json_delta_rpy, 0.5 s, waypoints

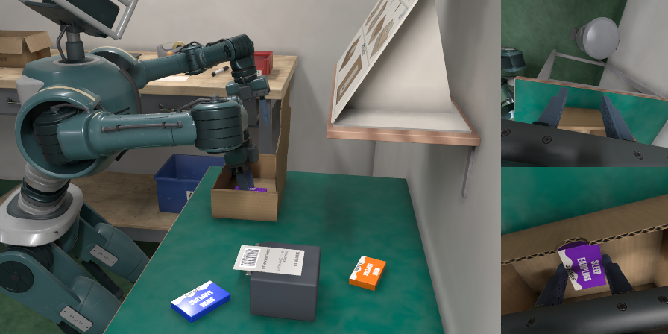R 410 -30 20, 20 -4 -98, 21 98 0, 51. L 443 188 126, 21 -4 -98, 96 -20 22, 50. Base. Camera 360 -1165 568, 5 92 -39, 100 -5 -1

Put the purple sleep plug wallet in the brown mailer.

{"right": {"position": {"x": 0.1, "y": 0.0, "z": -0.3}, "rotation": {"roll": 0.1, "pitch": -0.1, "yaw": 0.0}, "grip": 0.60}, "left": {"position": {"x": -0.1, "y": -0.1, "z": 0.0}}, "base": {"forward": -0.1, "left": 0.0, "turn_left": 0.0}}
